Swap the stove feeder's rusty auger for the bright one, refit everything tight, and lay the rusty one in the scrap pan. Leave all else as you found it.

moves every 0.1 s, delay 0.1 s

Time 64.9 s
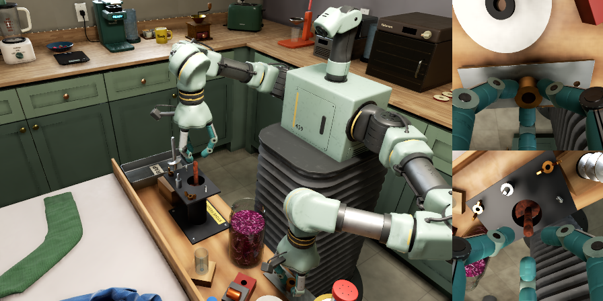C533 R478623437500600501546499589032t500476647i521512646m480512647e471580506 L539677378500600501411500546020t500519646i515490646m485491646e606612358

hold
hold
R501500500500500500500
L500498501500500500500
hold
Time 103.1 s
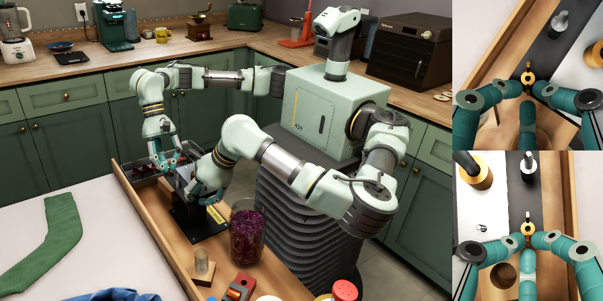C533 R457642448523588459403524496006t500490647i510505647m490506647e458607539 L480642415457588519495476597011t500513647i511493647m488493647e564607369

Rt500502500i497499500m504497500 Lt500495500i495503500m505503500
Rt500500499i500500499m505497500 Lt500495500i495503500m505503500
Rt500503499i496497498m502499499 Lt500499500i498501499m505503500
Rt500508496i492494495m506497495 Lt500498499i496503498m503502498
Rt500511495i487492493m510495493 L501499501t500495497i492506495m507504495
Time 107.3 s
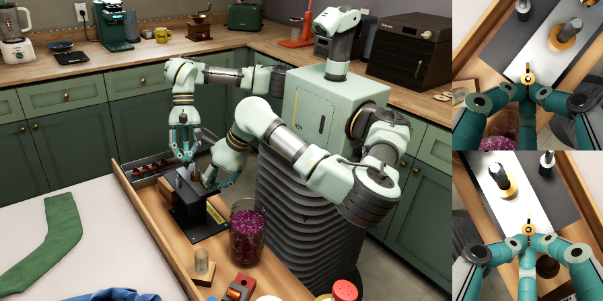C533 R469638454504590456409522536000t500493647i507505647m495503645e458605546 L490638423461591514485479596000t500508646i507496647m496497645e564601370

R503504500500505500500t500509495i491490493 L501504500500505500500
R503502500500510500500 L500502498500510500500
R504500500500515500500 L500500497500515500500
R505500500500516500500 L500499497500516501500
R504500500500511500500 L500499498500511501500
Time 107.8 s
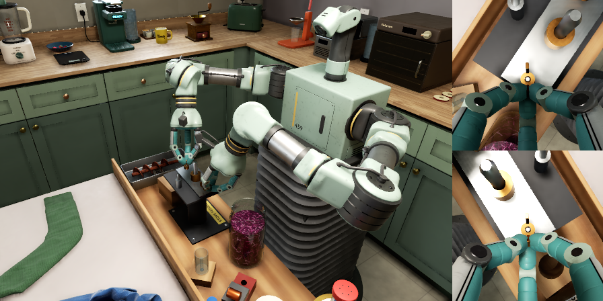C533 R470640454500590456414522546000t500493647i508505647m495503645e458606546 L490640423463591518495479598000t500509646i507496646m496497645e564603369

Rt500510495i489489492m504498499
Rt500511494i487488491m504497498 L501499500500501500500
Rt500512493i486488490m506497497
Rm505497497
Rt500509495i489491493m504498498 Lt500492496i492508494m503502498
R502499500t500503499i496497498m501499500 Lt500497498i497503498m501501499
Rt500499500i501500500m499500500 L501498500t500501500i501500500m499500500
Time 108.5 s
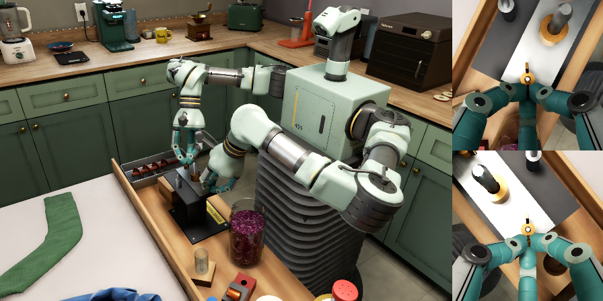C533 R470640454495590456419522554000t500493646i508505647m496503645e458605545 L489640422464591522505479598000t500509646i507496647m495498645e565603369

Rt500498500i502501500m498501500 Lt500502500i502499500m498499500
R501498501t500496500i503501500m497502500 L502497500t500503500i503499500m497498500
R501493505t500496500i503501500m496502500 L505492498t500504500i504498500m496497500
R501486510t500488500i510505499m488506501 L510486497t500512500i511494500m488493501
R501479515500501500500t500481500i516509499m482510501 L514479495t500519500i517490500m482489501
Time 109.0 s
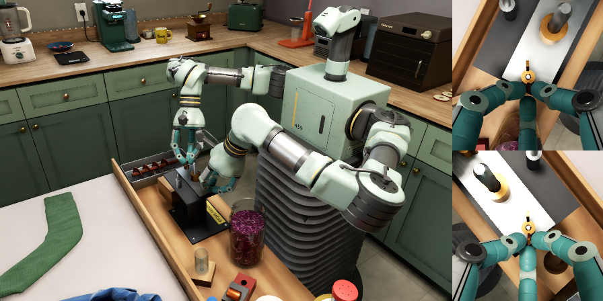C533 R471638455496590456419522554010t500487647i513508647m491505645e458604547 L491638422464591522505479598011t500516647i512493647m490494645e566602368

R501476517501502499500t500476500i521512499m477513501 L516476495500498499500t500524500i522487500m476486501
R502479515502507498500t500474500i523513500m475515501 L515479497501493498500t500526500i524486500m475485501
R502485511504513497500t500473499i524514500m474515500 L511486500502486497500t500527500i525485500m474485501
R503493507505518496500t500473500i525514500m474515500 L507493503502482496500t500527500i525485500m475485500
R503497504506520495500t500475500i525514500m475515500e500494487 L503497505503479495500t500527500i525485500m475486500
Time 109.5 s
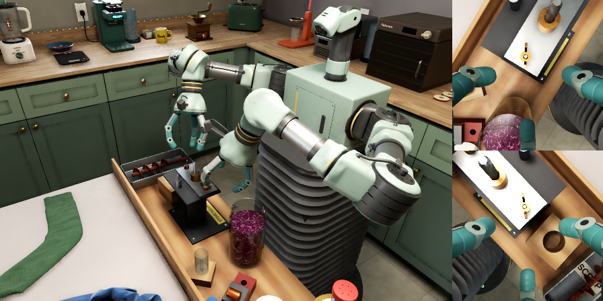C533 R471630461493592461428523566089t500447647i545526647m455526647e459598549 L496630420464592518490477597092t500556647i546473647m454473647e569596367

R503499503506520494500t500473500i525514500m475514500 L503500506503479495500t500524500i524486499m475486499
R503499502506520495500t500482500i518510499m482510499 L502500507502479495500t500515500i517490499
R503499502505520495500t500490500m490506499 L503500506502479495500t500508500
R504500502505520495500t500494499 L502499506502479495500t500506499
R504501503506520495500t500497499 L502500506503479496500t500503499
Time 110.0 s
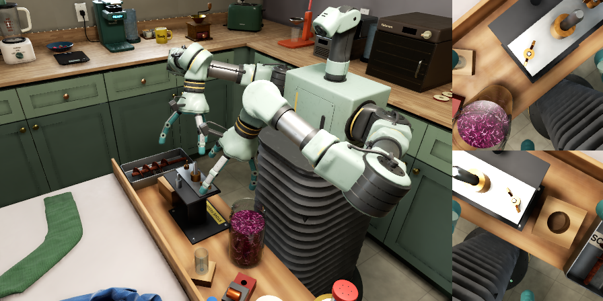C533 R472630462490595471453521585142t500420647i570540647m430541647e459596544 L497630422467594511459475588142t500580647i571459647m429459646e566594370

R503500502506520495500 L502499506502479496500
R503500502506520495500 L502499505502479495500t500499500
R503500502505520495500 L502499505502479495500
R503500503505520495500 L502500505503479495500
R503500502506520495500 L502500506503479496500
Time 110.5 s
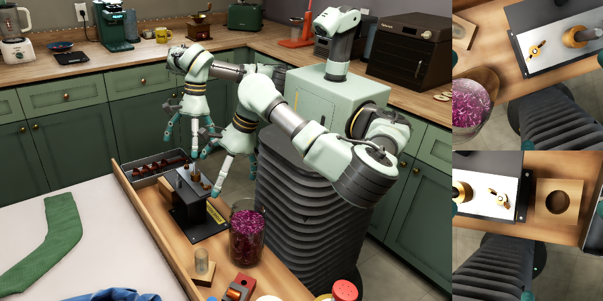C533 R473631464491598483488515598142t500418646i571541646m429541647e460593538 L498631425472596503428477565142t500582646i571459647m429459646e560592373

R503500502506520495500 L502499505503480496500e488502507
R503500502506520495500 L502499505502480495500
R503500503505520495500 L502499505502479495500
R502500503505520495500 L502500506502479495500
R503500503505519495500 L502500505502479496500
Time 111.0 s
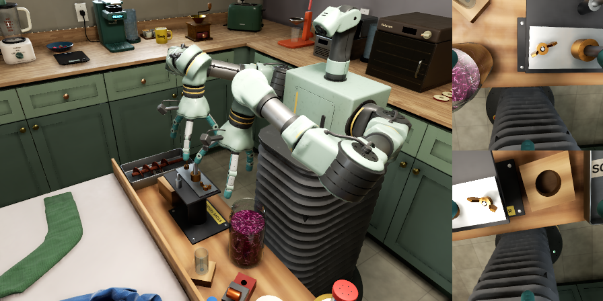C533 R474632465496600494521506598142t500418646i571541646m429541647e460592534 L498631427479598499409481537142t500582646i571459647m429459646e555591377

R503499502505517495500 L502500505502479496500
R502499501504511497500 L502499505503479495500
L502499505503479495500
L502499505503479495500
L503500505502479495500
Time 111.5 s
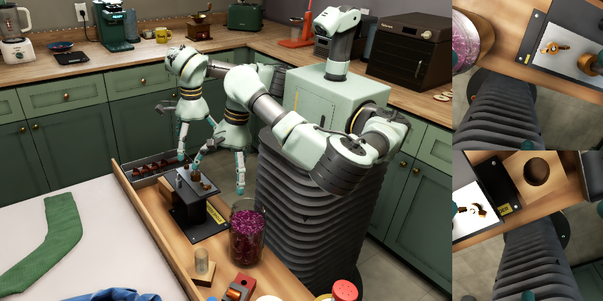C533 R474632466500600500537500593142t500418646i571541646m429541647e461591532 L499631429487599497401487506142t500582646i571459647m429459646e552591380

L503500505502479495500
L502500506502480496500
L502499505503479496500
L502499505503480496500
L502500505502480495500
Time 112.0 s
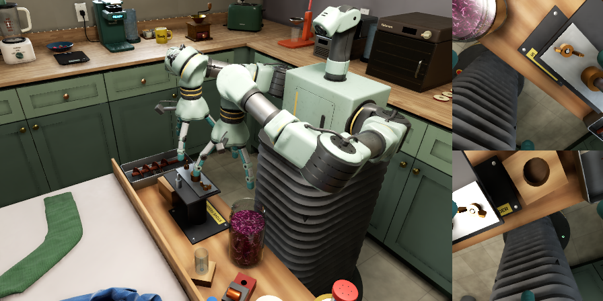C533 R474632466500600500537500593142t500418646i571541646m429541647e461591532 L500632431495600498404495472142t500582646i571459647m429459646e549591382

L502500505502482496500
L502499504501488497500
hold
hold
hold
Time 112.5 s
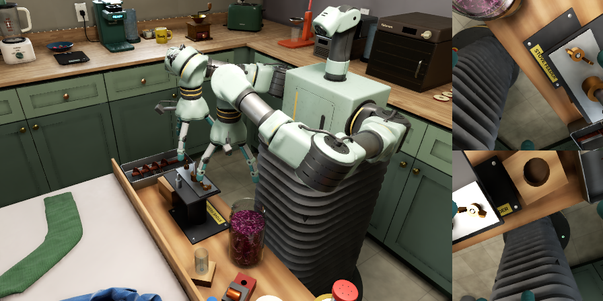C533 R474632466500600500537500593142t500418646i571541646m429541647e461591532 L500632433500600500411500454142t500582646i571459647m429459646e546592384

hold
hold
R502499500
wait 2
R500504503 L504504498e501509497
R499509507 L506510495
R498514507 L506515495
R499515505 L504515497
R501515503 L503515499500500501500
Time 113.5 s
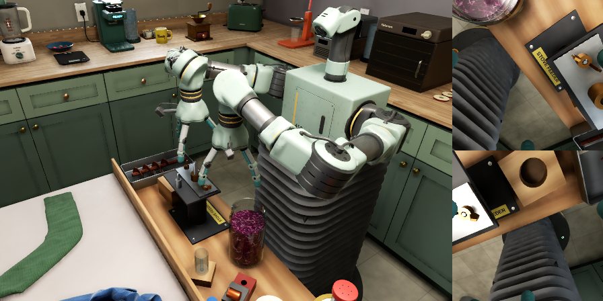C533 R474635467500600500536500593142t500418646i571541646m429541647e460594534 L501635431500600500411500454142t500582646i571459647m429459646e547596382

R502514502 L501514500
R502509504e498512501 L500509501
R502503506 L498504503
R503500508 L496499506
R505499509 L496498508
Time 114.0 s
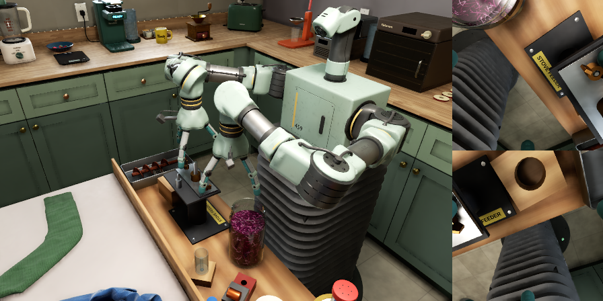C533 R474641469500600500536500593142t500418646i571541646m429541647e459599535 L501641431500600500411500454142t500582646i571459647m429459646e547600382

R507499508 L497498510
R510498506 L499499511
R512498503 L502499513
R514498501 L505499513
R515498497t500501501 L509499512500500500500
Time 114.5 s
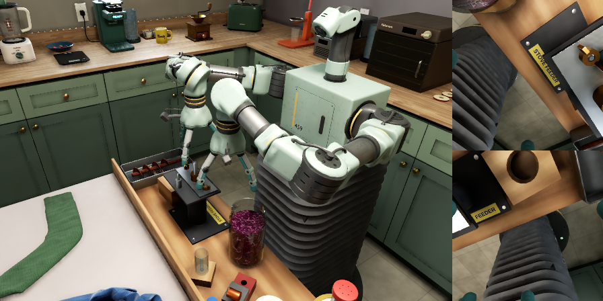C533 R476641472500600500537500593142t500417646i571541646m429541647e459599537 L500641435500600500411500454142t500583646i571459647m429459646e544600384

R515498493 L512499509
R512498489 L514499505t500498501
R509499487 L515499500
R505499486 L514499496
R501499486t500498499 L513499493
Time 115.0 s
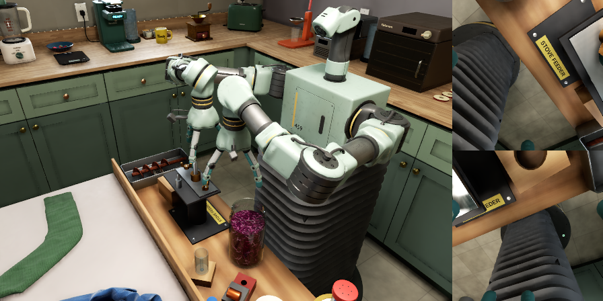C533 R481641469500600500537500593142t500419648i571541646m429541647e459599532 L504641439500600500411499454142t500583646i571459647m429459646e544601385

R496499487 L510498490t500497501
R493499489t500497498 L507498487
R490499493 L503498485t500498501
R489499497499500500500 L500499485
R487499501t500497499 L496499487
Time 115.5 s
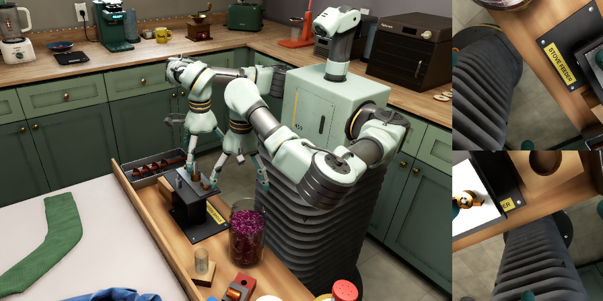C533 R479641464500600500536500593142t500419647i571541646m429541647e460599528 L508641434500600500411500454142t500580647i571459647m429459646e548601381

R488499505 L492499489t500502499
R489499508 L489499493t500503499
R491499511 L488499497t500504499
R494499513 L488499502t500504499
R498499515 L489499506
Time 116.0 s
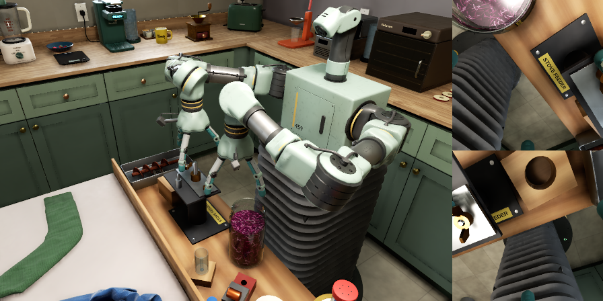C533 R474641465500600499536501593142t500416646i571541646m429541647e459599532 L504641430500600500411500453142t500580648i571459647m429459646e549600380

R503499515t500501501 L491499509t500503498
R507498514t500502501 L493499512
R510498510t500504502 L496499514t500503498e489505509
R512499507t500505502 L499499515t500503499
R514499503t500505502 L503499515
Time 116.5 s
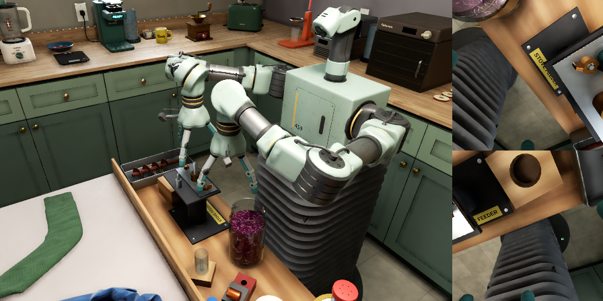C533 R475641471500600499536501593142t500415645i571541646m429541647e459599538 L500641433500600500412500453142t500583646i571459647m429459646e545600383

R516499499t500505502 L507499513
R516498494t500503501 L511499510t500498501
R514498491 L514499507t500497501
R510498488 L515499503t500496502
R507499487 L515499499t500495502
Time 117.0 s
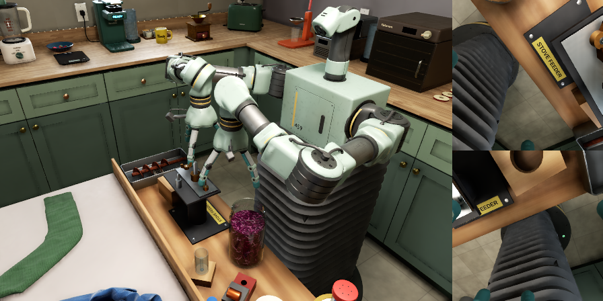C533 R480641471500600499537501593142t500421648i571541646m429541647e459599535 L502641439500600500412500453142t500586645i571459647m429459646e543601385

R502499486t500498499 L513499494t500495502
R499499487t500497499 L511498491
R495499489e501503490 L509498488t500496501
R492499491t500495498 L506498487t500497501
R489499495 L502499485
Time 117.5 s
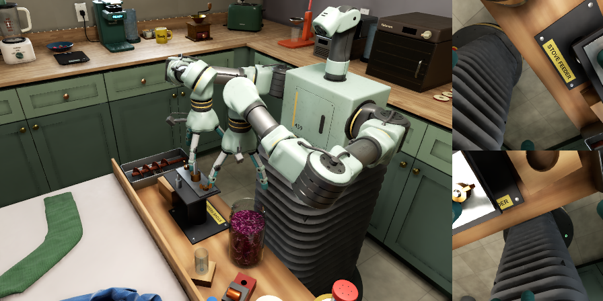C533 R480641464500600499536501593142t500420648i571541646m429541647e459599529 L507641436500600500411500454142t500580647i571459647m429459646e547602381

R488499498 L498499486
R487499503t500497499 L494499488t500502500
R488499506 L491499491t500503499
R490499510 L489499495t500504499
R493499512 L488499498t500505498
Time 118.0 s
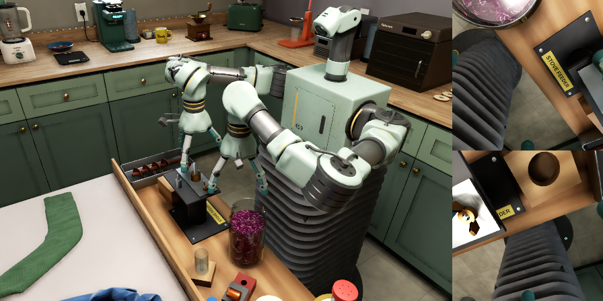C533 R475641465500600499536501593142t500417646i571541646m429541647e459599532 L505641430500600500411500454142t500578648i571459647m429459646e549601379

R496499514 L488499503
R500499514 L489499507
R504499514t500502501 L491499511t500503499
R508499512t500503501 L494499513
R511499509t500504502 L497499515t500503499
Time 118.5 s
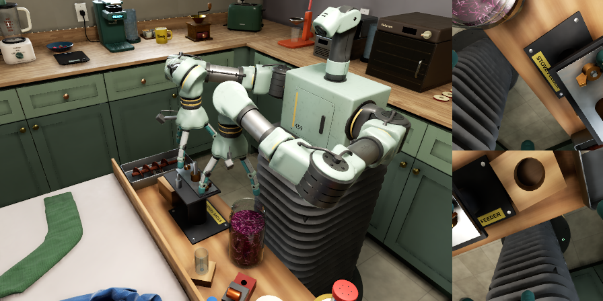C533 R474641470500600499536501593142t500414645i571541646m429541647e459599537 L500641431500600500412500453142t500581647i571459647m429459646e546600382

R514498506t500505502 L501499515t500502499
R515498502 L505499515
R516498497t500504501 L509499512t500499500
R514498493 L512499509t500498501
R513498490 L514499505t500497501
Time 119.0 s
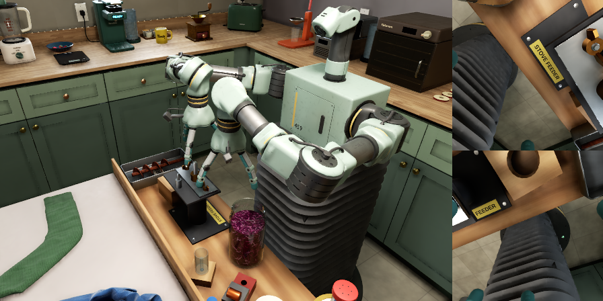C533 R479641472500600499537501593142t500419647i571541646m429541647e459599537 L500641438500600500412500453142t500586645i571459647m429459646e543600385

R509499487 L515498501t500496501
R505499486t500498500 L515498497t500495501
R500499486 L513499493t500496501
R497499488t500497499 L511499489t500496502
R494499490t500496498 L507499487
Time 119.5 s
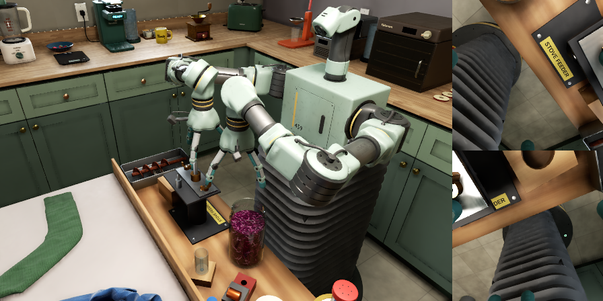C533 R481641466500600500537500593142t500421648i571541646m429541647e459599530 L506641438500600500411500454142t500582646i571459647m429459646e546601382

R491499492t500495498 L504498486
R488499496 L500499486e507502494
R487499500 L496499486t500501500e505504495
R487499505 L492499489t500503499e502502498
R489499508 L490499493
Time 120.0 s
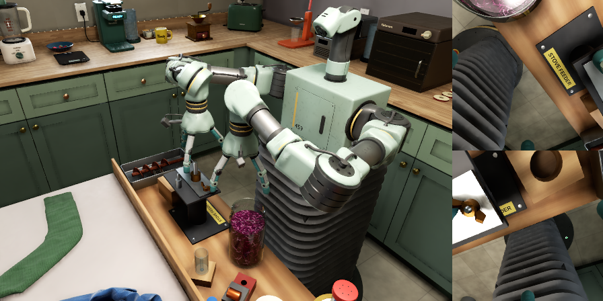C533 R477641464500600500536500593142t500418647i571541646m429541647e459598530 L507641431500600500411500454142t500578648i571459647m429459646e549602379

R491500511 L488500497t500504498
R494499513 L488499501t500505498
R498499514 L488499505
R502499514t500502501 L490499509
R507499513 L493499512t500503499
